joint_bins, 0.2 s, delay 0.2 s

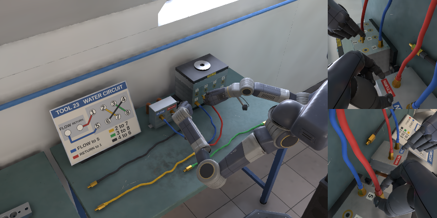R joints 8 41 -55 78 24 -45 -63, 616 61 116, 81 -7 -58, 1 99 -12, 3, tips 15 35 124, 15 61 125, 7 46 62, -10 43 55, -22 42 51. L joints 64 56 -81 81 89 -43 -115, 619 262 123, 81 7 -58, 0 99 12, 18, tips 15 -23 124, 15 -70 125, 6 -43 72, -10 -40 63, -21 -39 58. Torso joints 656. Base. Camera -323 1006 1220, 61 -43 -67, -58 -82 0

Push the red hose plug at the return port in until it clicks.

127 128 128 128 128 128 128 0 128 128 128 128 128 128 128 128 128 128 128 128 128 128 128 128 128 128 128 128 128 128 50 128 128 128 128 128 128 128 128 128 128 128 129 128 128 128 128 128 128 128
